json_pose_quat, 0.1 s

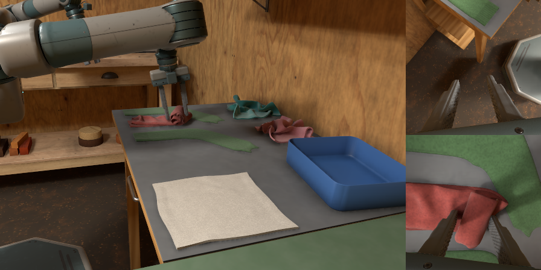R 610 -67 831, 17 -5 -98, 95 -27 17, 57. L 422 335 970, 19 -29 -94, -82 -57 0, 48. Base. Camera 76 -1135 1203, 48 80 -35, 86 -51 3
{"right": {"position": [0.610, -0.067, 0.831], "rotation": [0.070, 0.796, 0.599, 0.052], "gripper": 0.057}, "left": {"position": [0.422, 0.335, 0.970], "rotation": [0.083, 0.873, -0.456, 0.154], "gripper": 0.048}, "base": [0.000, 0.000, 0.000]}

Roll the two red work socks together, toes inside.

{"right": {"position": [0.602, -0.064, 0.832], "rotation": [0.006, 0.794, 0.608, 0.006], "gripper": 0.068}}
